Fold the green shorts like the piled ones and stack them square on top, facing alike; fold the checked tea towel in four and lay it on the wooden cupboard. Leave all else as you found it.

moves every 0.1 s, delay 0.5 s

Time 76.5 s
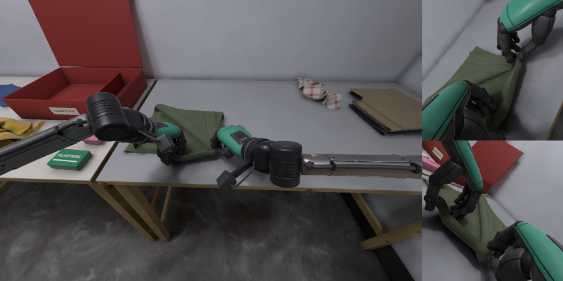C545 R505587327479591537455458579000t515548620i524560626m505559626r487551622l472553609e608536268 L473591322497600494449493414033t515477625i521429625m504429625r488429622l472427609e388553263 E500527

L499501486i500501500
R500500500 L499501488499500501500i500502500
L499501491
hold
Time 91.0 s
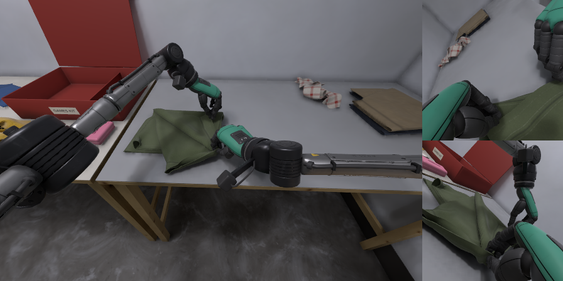C545 R505587327479591537455458579000t516547620i524560626m505558626r487551622l472553609e608536268 L499585365502600500402503482019t515467624i523435626m504432627r487430623l471427610e437547290 E500527

L500498500
hold
hold
L497500498501499499500
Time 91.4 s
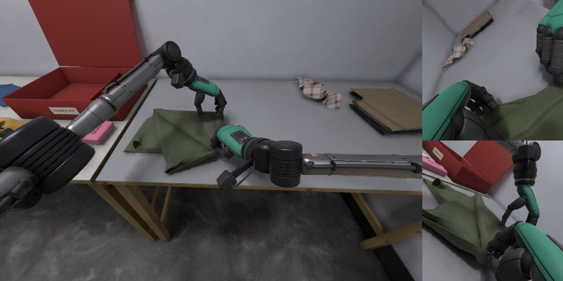C545 R505587327479591537455458579000t516547620i524560626m505558626r487551622l472553609e608536268 L499584365505600501402505480044t515483625i521423625m504423625r488423621l472421609e435548290 E500527

L493500497501498497500
L490500497501498495500
L489500497501497493500
L490500496502496492500
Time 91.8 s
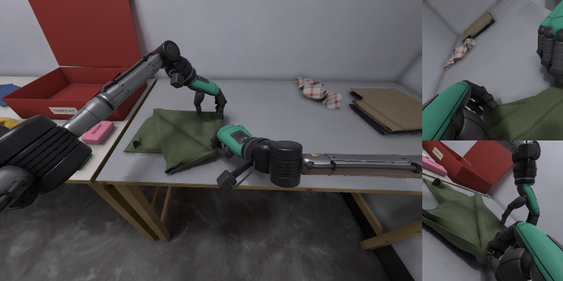C545 R505587327479591537455458579000t516547620i524560626m505558626r487551622l472553609e608536268 L499583365505600501402505480046t515484625i521423625m504423625r488422622l472420609e434547290 E500527

L491501496502496492500
L494503497
L497506498
L499506499
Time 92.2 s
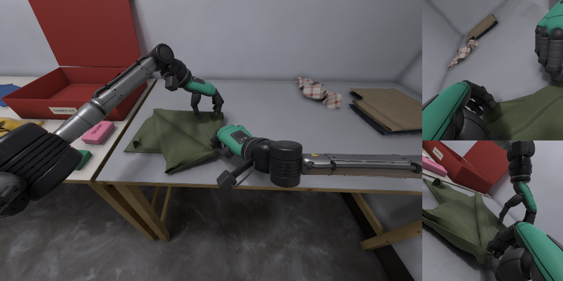C545 R505587327479591537455458579000t516547620i524560626m505558626r487551622l472553609e608536268 L496583364511599503403512477046t515484625i521423625m504423625r488422622l472420609e428551288 E500527

L499506500
hold
hold
hold
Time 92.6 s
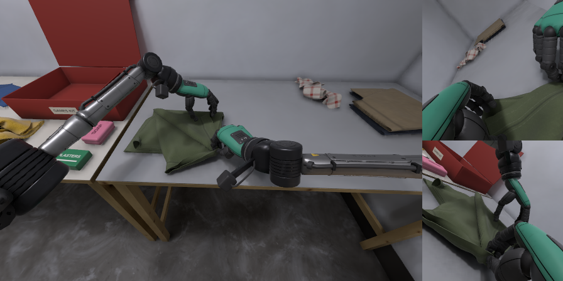C545 R505587327479591537455458579000t516547620i524560626m505558626r487551622l472553609e608536268 L494585363518598505405519474046t515484625i521423625m504423625r488422622l472420609e422556285 E500527

hold
L500501500
hold
L501501500
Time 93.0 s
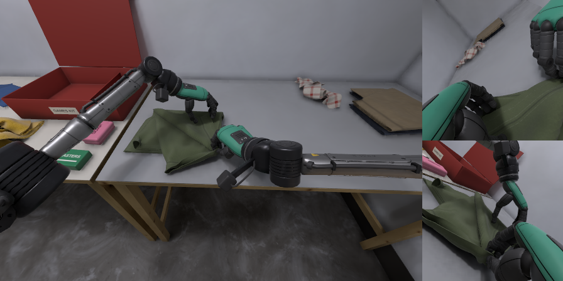C545 R505587327479591537455458579000t516547620i524560626m505558626r487551622l472553609e608536268 L494586363518598505405519474046t515484625i521423625m504423625r488422622l472420609e422556285 E500527

L501501499
hold
L500501500
hold
L500501500
hold
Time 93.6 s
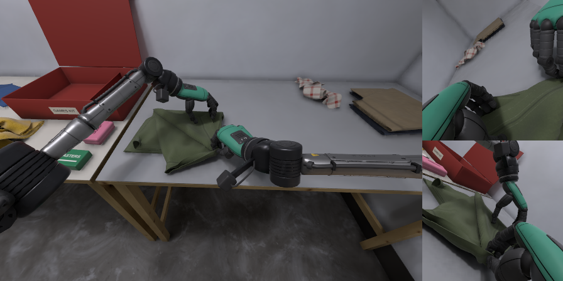C545 R505587327479591537455458579000t516547620i524560626m505558626r487551622l472553609e608536268 L494587363518598505405519474046t515484625i521423625m504423625r488422622l472420609e423556285 E500527

L500501500
L500501500
hold
L500501500
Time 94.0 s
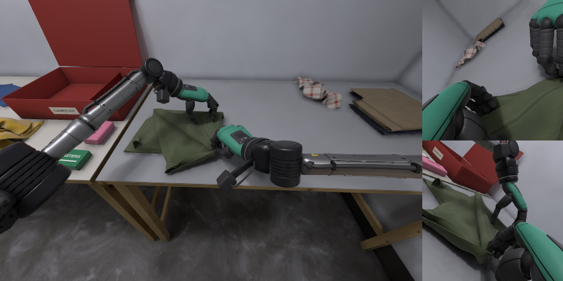C545 R505587327479591537455458579000t516547620i524560626m505558626r487551622l472553609e608536268 L494587363518598505405519474046t515484625i521423625m504423625r488422622l472420609e423557285 E500527

hold
L501501499
hold
L500501500
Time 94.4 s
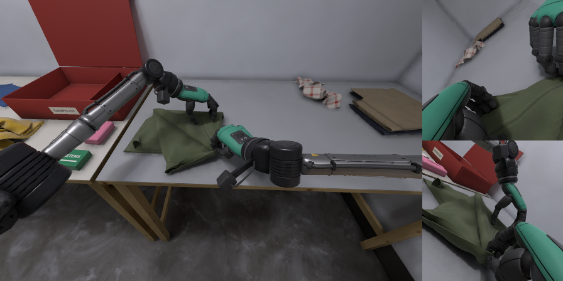C545 R505587327479591537455458579000t516547620i524560626m505558626r487551622l472553609e608536268 L494588363518598505405519474046t515484625i521423625m504423625r488422622l472420609e423557285 E500527

hold
hold
hold
hold
hold
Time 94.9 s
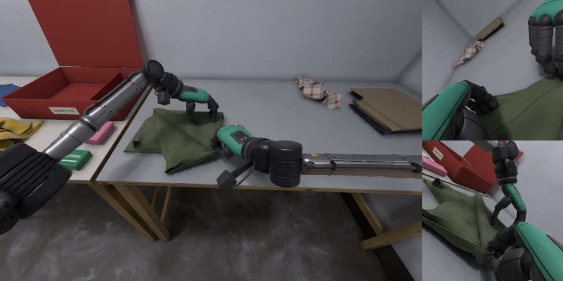C545 R505587327479591537455458579000t516547620i524560626m505558626r487551622l472553609e608536268 L494588363518598505405519474046t515484625i521423625m504423625r488422622l472420609e423557285 E500527

L500500500t500500499
L500501500
hold
hold
L500501500
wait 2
Lt499500501
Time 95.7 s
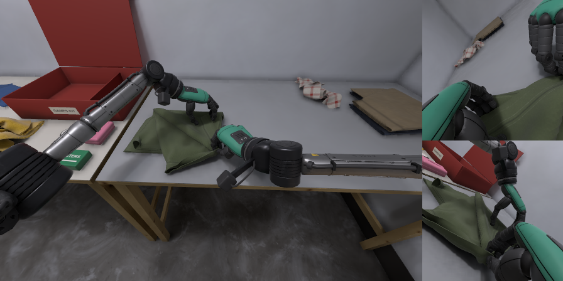C545 R505587327479591537455458579000t516547620i524560626m505558626r487551622l472553609e608536268 L494589363518598505405519474046t515484624i521423625m504423625r488422622l472420609e423557285 E500527

L501501499
hold
L500500500t500495500i500505500m500505500r500504500l500504500
Lt502483497i500508499m500504499r500506500l500506500
L500501500t503468491i499516497m500508498r500506500l500506500
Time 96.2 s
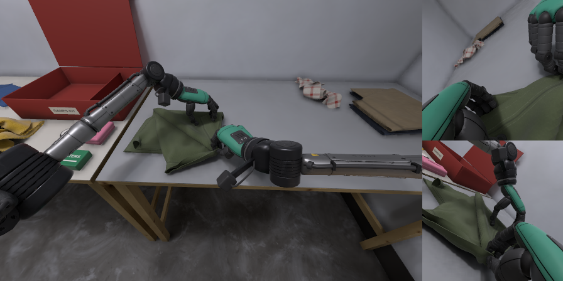C545 R505587327479591537455458579000t516547620i524560626m505558626r487551622l472553609e608536268 L494589363518598505405519474046t515484624i521423625m504423625r488422622l472420609e423557285 E500527

Lt504465487i499518495m500510497r500506500l500506500
L500500500t501482494i500511497m500508498r500506500l500506500
L500499500t498524507i501489503m500496502r500498500l500498500
Lt497529509i501486504r500495500l501495500
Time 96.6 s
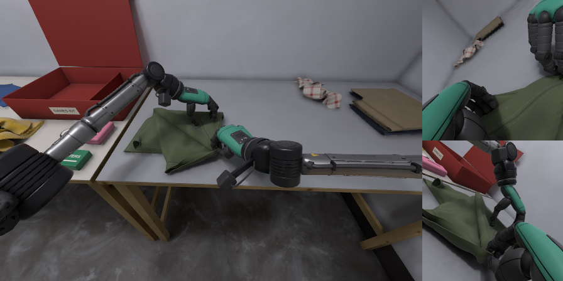C545 R505587327479591537455458579000t516547620i524560626m505558626r487551622l472553609e608536268 L494589363518598505405519474037t515478624i521427625m504426625r488426622l472424609e423557285 E500527

hold
Lt499511501l500498500
Lt500506501
Lt500505501
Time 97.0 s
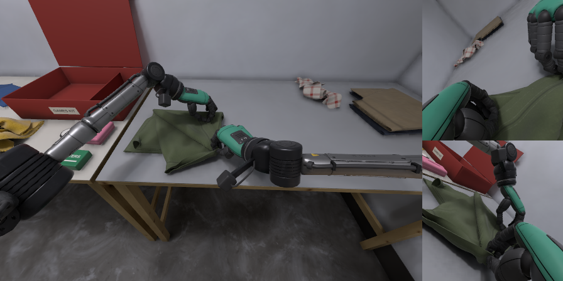C545 R505587327479591537455458579000t516547620i524560626m505558626r487551622l472553609e608536268 L494590363518598505405519474016t516464621i521434624m504431624r488430622l472428609e423558285 E500527

Lt500504501
hold
Lt500498500i500504499m500503500r500504500l500503500
L498501499500500499500t501492499i500506499m500502500r500507500l500507500
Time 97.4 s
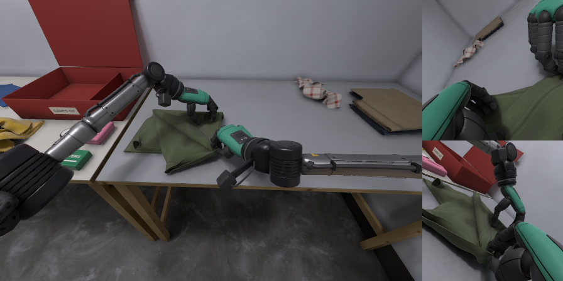C545 R505587327479591537455458579000t516547620i524560626m505558626r487551622l472553609e608536268 L494590363518598505405519474036t515479624i521427626m504428625r488427622l472425609e423558285 E500527

L497501499501500498500t502480495i499511497m500505498
L497501499501500497500t503468488i499517495m500508497r500505500l500505500
L498501499t504464483i499520493m500511496r500503500l500503500
L497501499500500498500t503476489m500509498r500504500l500503500
L497500499501500497500i500513496m500507499r500504500l500504500
L496500499501500497500t499521509i501492503m500494504r500502500l500503500
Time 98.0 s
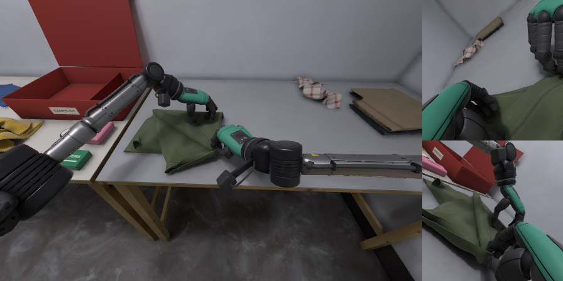C545 R505587327479591537455458579000t516547620i524560626m505558626r487551622l472553609e608536268 L493590363520598506406520474016t516465622i521437624m504432624r488433622l472431609e422558284 E500527

L501500500500500501500t499518508i500495502m500494503r500501500
Lt500501502i499502500m500500501r500503500l501503500
L502499500t503476489i499513495m500508497
Lt504467482i499517493m500510496l500502500
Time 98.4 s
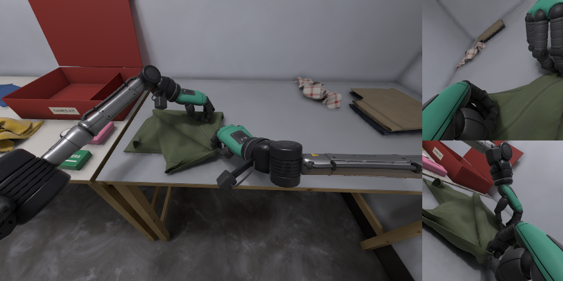C545 R505587327479591537455458579000t516547620i524560626m505558626r487551622l472553609e608536268 L493590363523597506406523474000t516448616i521442623m504442622r488437622l472435609e421560283 E500527

Lt504476486i500514494m500508497r500502500l500502500
Lt499520506i501497502m500495503r500497500l500497500
hold
L500498500499500501500t499511506i499499501m500499502r500506500l500505500
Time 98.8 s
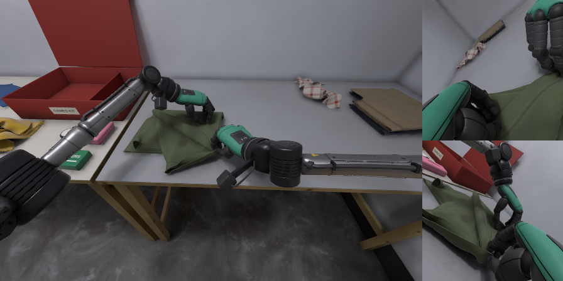C545 R505587327479591537455458579000t516547620i524560626m505558626r487551622l472553609e608536268 L493590363522597506406523474000t516452620i520443623m504441623r488440622l473438609e421559283 E500527

L500496500499499503500i500503501m500503501r500506500l500505500
L500494500499499504500i500504500m500504500r500506499l500505500
L501493500498499505500t500496500i500505500m500505500r500506499l500505500
L501493500498499505500t500496500i500506500m500505500l500505500
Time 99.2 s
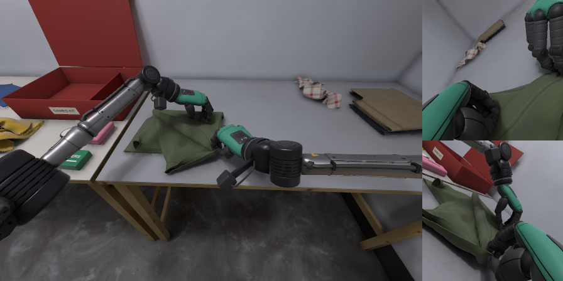C545 R505587327479591537455458579000t516547620i524560626m505558626r487551622l472553609e608536268 L493590363522597506406523474004t515460622i521440625m504440624r488439622l473437609e421559283 E500527

L501492500498499506500t500495500i500505500m500505500r500505500l500506500
L500492499498498506500t500496500i500506499m500505500r500505500l500505500
L500492499498498505500t500495500i500507499m500505500
L500494500499499504500m500505499
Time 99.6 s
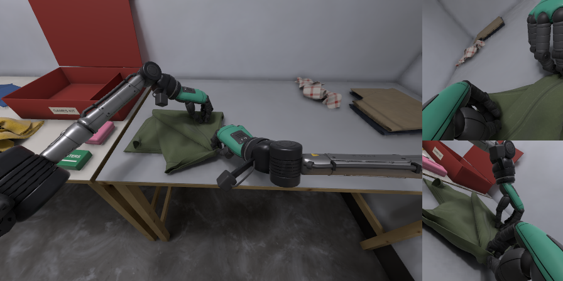C545 R505587327479591537455458579000t516547620i524560626m505558626r487551622l472553609e608536268 L493588363517598505405517473001t515459624i521443625m504444625r487446621l472444609e422557285 E500527

Lt502484495i499509497m501506498
Lt504466484i497519492m501510495
Lt507453472i496526487m502513492
Li496527486m502514492
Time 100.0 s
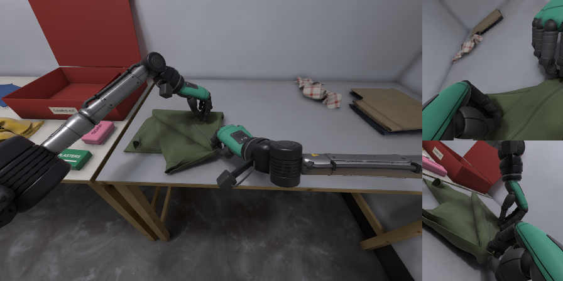C545 R505587327479591537455458579000t516547620i524560626m505558626r487551622l472553609e608536268 L492585363508600502405508470000t514458626i522448626m504450626r487453622l472451609e424553286 E500527

Lt501503501i499501499m501497500r500496500l500498500
Lt501509501i500499500l500496500
Lt500508500
hold
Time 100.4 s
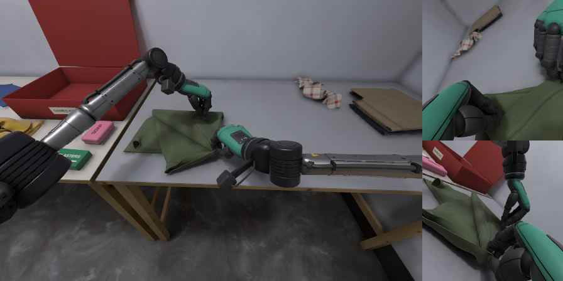C545 R505587327479591537455458579000t516547620i524560626m505558626r487551622l472553609e608536268 L492585363507600502405507470000t513449623i522449626m502453625r487453621l472451609e424552287 E500527

Lt501493496i499509497m500501499
Lt500498498i500505498m499499500
L499499499t500501500i500502500m499496501r500497501l500498500
L498498499500499501500t499515502i500491502m499486503r499487501l497489501
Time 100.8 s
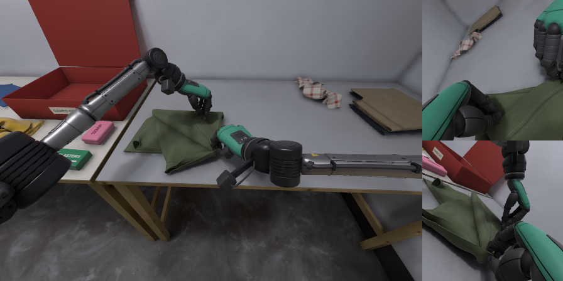C545 R505587327479591537455458579000t516547620i524560626m505558626r487551622l472553609e608536268 L492585363507600502405507470000t514453623i523447626m504451625r487450621l472447609e424552287 E500527

L498497499499497501500t499528502i500477501m498474503r500482501l500478501
L497496498499496502500t500530501i500477500m500480500r501481500l500481500
Ri496474488 L496497497500496502500t500519500i499481500m501485499r501489499l501488499
L495497497500496502500t501508500i498492499r500491499l501493499
L495497497499495502500i498498499
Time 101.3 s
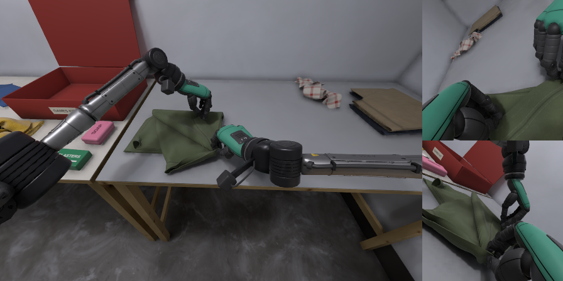C545 R505587327479591537455458579000t516547620i524560626m505558626r487551622l472553609e608536268 L492585363507600502405507470000t514453622i524447626m503450625r487447622l472445609e424552287 E500527

L494498497499495502500r500496500
L494499497499495502500
L495500497499495501500t501499501i499501499m501500499
L495500497500496501500
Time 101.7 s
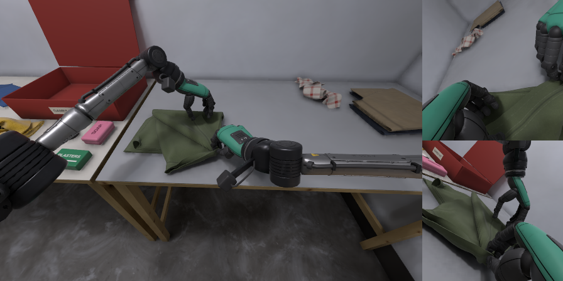C545 R505587327479591537455458579000t515547620i522560626m505558626r487551622l472553609e608536268 L490583362504600502407504464046t514484623i523421627m503424626r488426622l471423610e422552286 E500527

L495502498500496501500
L496502498499497501500
L497502498499497501500
L498502498
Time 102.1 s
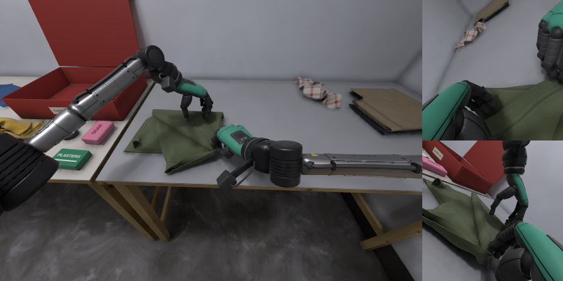C545 R505587327479591537455458579000t515547620i522560626m505558626r487551622l472553609e608536268 L488583361501600500409502458047t514485624i521422626m503423626r488422622l472421610e419552285 E500527

L499501499
hold
hold
L500503500
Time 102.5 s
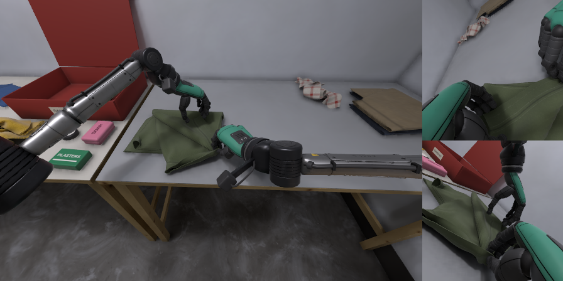C545 R505587327479591537455458579000t515547620i522560626m505558626r487551622l472553609e608536268 L486584360500600500411500454046t515484625i521423625m504423625r488422622l472421610e417552284 E500527

L500506500
L500509500
L501508500
L500508500
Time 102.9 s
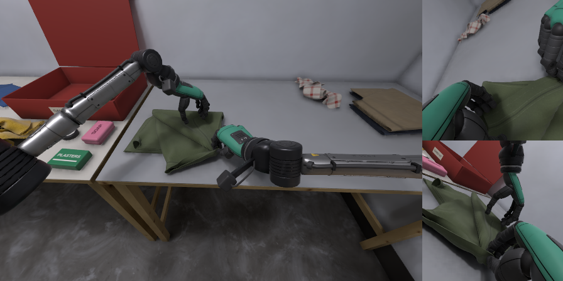C545 R505587327479591537455458579000t515547620i522560626m505558626r487551622l472553609e608536268 L486584360500600500412500453046t515484625i521423625m504423625r488422622l472421610e417553284 E500527

L500508500
hold
hold
L500499500501500500500
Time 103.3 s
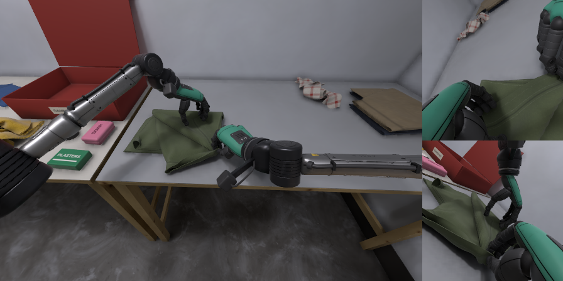C545 R505587327479591537455458579000t515547620i522560626m505558626r487551622l472553609e608536268 L486587360500600500412500453046t515484625i521423625m504423625r488422622l472421610e417554284 E500527

hold
hold
hold
L500501500
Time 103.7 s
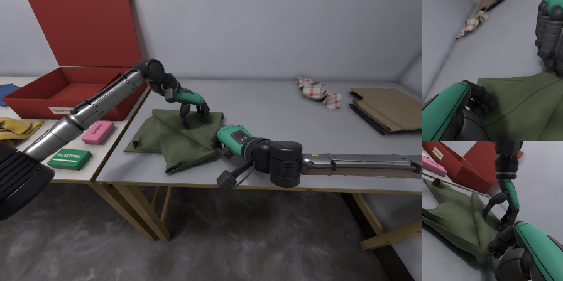C545 R505587327479591537455458579000t515547620i522560626m505558626r487551622l472553609e608536268 L486589360500600500412500453046t515484625i521423625m504423625r488422622l472421610e417555283 E500527

L500502500
L500503500
L500503500
L500503500
hold
Li501499500
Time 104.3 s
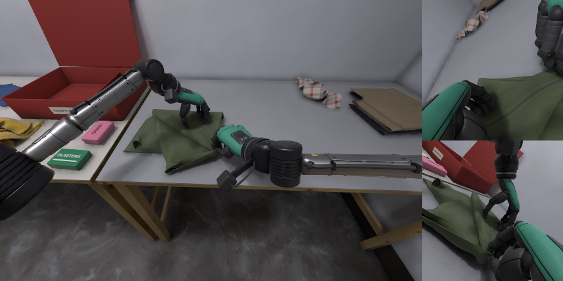C545 R505587327479591537455458579000t515547620i522560626m505558626r487551622l472553609e608536268 L486590360500600500412500453046t515484625i521423625m504423625r488422622l472421610e417555283 E500527

L500502499
Lt499500500
L500502500m500500501
L500502500i500499501
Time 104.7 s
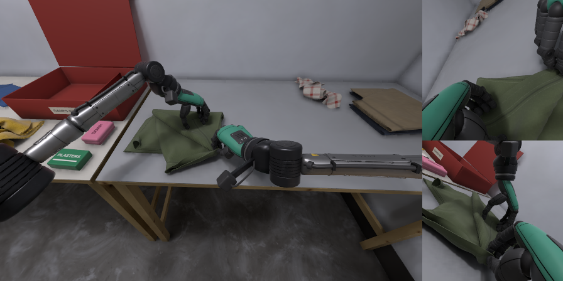C545 R505587327479591537455458579000t515547620i522560626m505558626r487551622l472553609e608536268 L486591360500600501412500453046t515484625i521423625m504423625r488422622l472421610e417556283 E500527

hold
L500503500
Lt500500499
Li500499500
hold
Lt500499500
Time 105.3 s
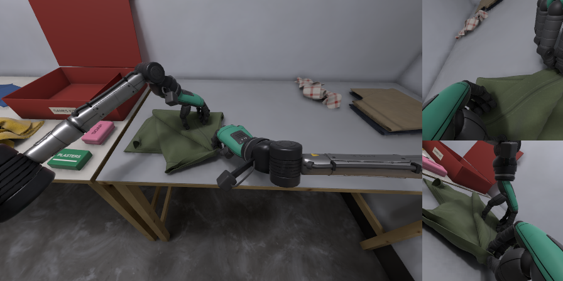C545 R505587327479591537455458579000t515547620i522560626m505558626r487551622l472553609e608536268 L486591360500600501412500453046t515484625i521423626m504423626r488422622l472421610e417556283 E500527

hold
Lt500498501i500502500m500503500r500503500l501502500
Lt500495500i500504499m500502499r500507500l501506500
Lt501484498i500509499m500505499r500507500l500507500
Lt502475494i500514497m500508498r500506500l500506500
Lt502474492i500515496m500509498r500504500l500504500
L499503499t502479493i499514496m500509498r500506500l500505500
Lt501495499i500506499m500506499r500506500l500505500
Lt499504503i500502501m500503501r500506500l500505500
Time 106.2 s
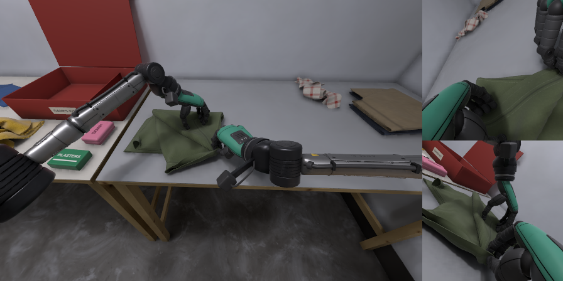C545 R505587327479591537455458579000t515547620i522560626m505558626r487551622l472553609e608536268 L486591360500600501412501453041t515481624i521426625m504425625r488427622l473425610e417556283 E500527

L499502500t499507503i500501501r500505500l500505500
Lt499508503r500505500l500504500
L500503500t499506503i500500501m500501501l500504500
Lt499506502i500499501
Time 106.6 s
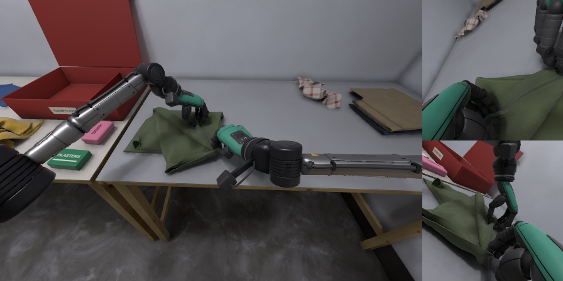C545 R505587327479591537455458579000t515547620i522560626m505558626r487551622l472553609e608536268 L486592360500600501412500453004t517456618i520439622m504434623r488433622l472431610e417556283 E500527

L499503500
Lt500505501i500497501m500499501r500499500l500498500
Lt500506501i500495501m500497500r500495500l500494500
Lt500507502i500493501m500496501r500493500l500492500
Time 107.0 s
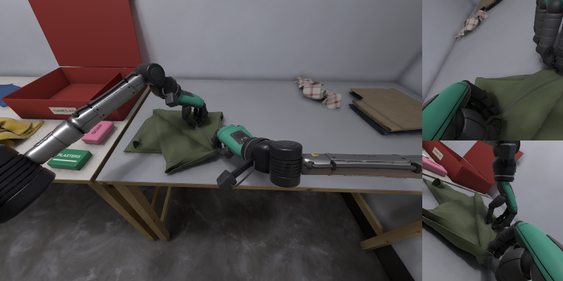C545 R505587327479591537455458579000t515547620i522560626m505558626r487551622l472553609e608536268 L486591360500600501412501453010t516463622i521440624m504436624r488439622l472437610e417556283 E500527

Lm500496501r500493500l500493500
Lt500506501i501493501
Lt500500501i501498501m500501501r500501500l500502500
Lt500495499i500501500m500501500r500506500l500507500
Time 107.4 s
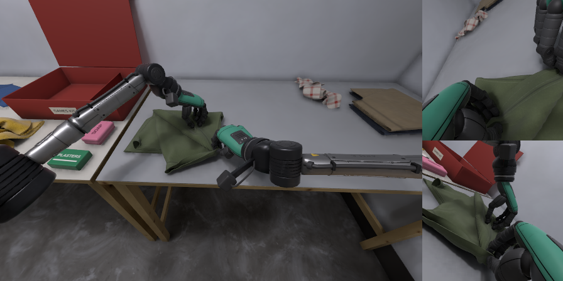C545 R505587327479591537455458579000t515547620i522560626m505558626r487551622l472553609e608536268 L486591360500600501412501453015t515468623i521439624m504436625r488438622l472437610e417556283 E500527

Lt501488497i500504499m500502499r500506500
Lt501483495i500506499m500503499r500505500
Lt502484495i500507498m500503499
Lt503478490i499512496m500506498
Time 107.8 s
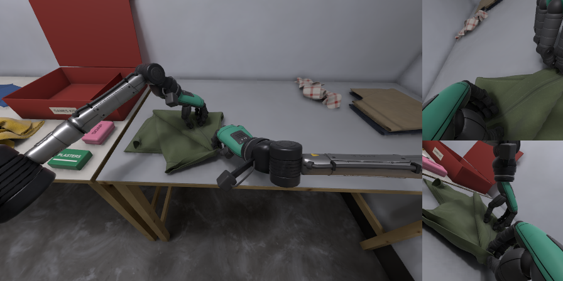C545 R505587327479591537455458579000t515547620i522560626m505558626r487551622l472553609e608536268 L486591360500600501412501453020t515471624i521436625m504435625r488434622l472432610e417556283 E500527

Lt503474486i499517493m500509497r500502500l500502500
Lt503474485i499518493m500510497
Lt504473484i500519492r500502500
Li500520492m501509497r500502500l500502500
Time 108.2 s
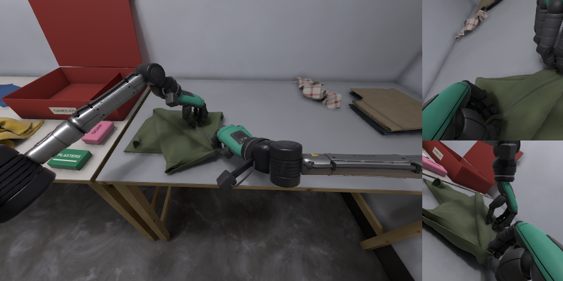C545 R505587327479591537455458579000t515547620i522560626m505558626r487551622l472553609e608536268 L486592360500600501412501453004t516458621i521439624m504437624r488439622l472437610e417556283 E500527

Lt504472483i499521491m501510496r500502500
Li497521492r500502500l500502500
Lm500510496
Li499522491r500502500
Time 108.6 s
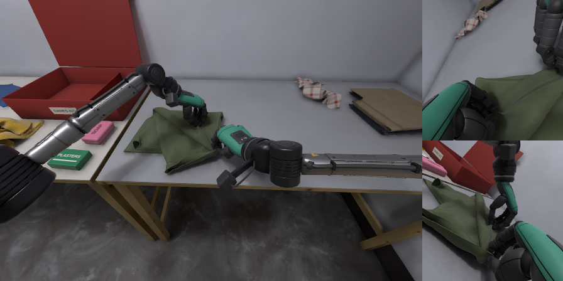C545 R505587327479591537455458579000t515547620i522560626m505558626r487551622l472553609e608536268 L486592360500600501412501453000t517454620i521439624m504439624r488441622l472439610e417556283 E500527

Lt504471482i500523490m500510496l501501500
hold
Lt503471482i496522491m501510496l500501500
Lt503472483i490518493m501511496r500502499l500502500
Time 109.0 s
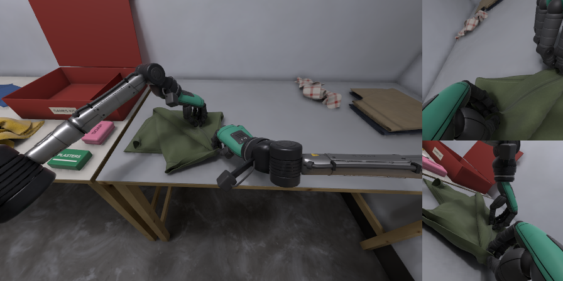C545 R505587327479591537455458579000t515547620i522560626m505558626r487551622l472553609e608536268 L486591360500600501412501453000t516454620i519439625m504440624r488443622l472441610e417556283 E500527

Li489516493
Lt504472482i492519491m501512495r500502500
Lt507472483i499524489
Lm502513495l500501500
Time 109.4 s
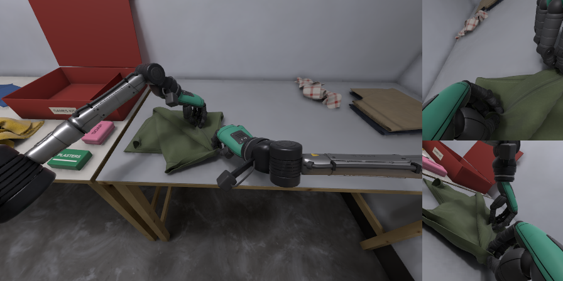C545 R505587327479591537455458579000t515547620i522560626m505558626r487551622l472553609e608536268 L486591360500600501412501453000t518453620i530444624m504441624r488444622l473442610e417556283 E500527

hold
hold
Lr500501499
Lt508472482
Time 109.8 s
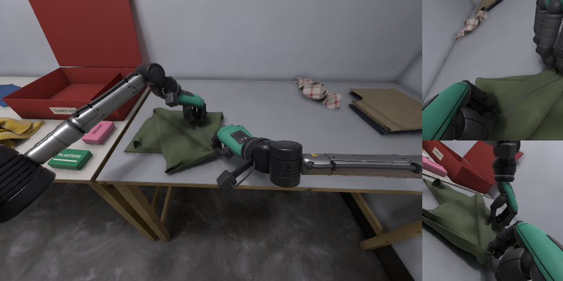C545 R505587327479591537455458579000t515547620i522560626m505558626r487551622l472553609e608537268 L486591360500600501412501453000t513451619i522441625m503440625r488445622l473444610e417556283 E500527

hold
Lr500501500
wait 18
L500500500
L499498500
L499495500499499500500
L499492499i500525489
L499488498499499500500
L499486498m501515494
L499485497500498500500r500501500l500501500
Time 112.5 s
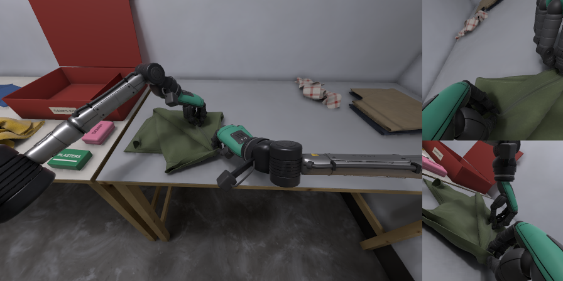C545 R505587327479591537455458579000t515547620i522560626m505558626r487551622l472553609e608536268 L486591360500600501412500453000t512451619i519440626m503439625r487446622l472445610e417556283 E500527

L499486495500498500500t507471482
L498488494500498500500r500501500
L498489495500498500500
L498491496500498500500i496525488m502514493r500501500l500501500
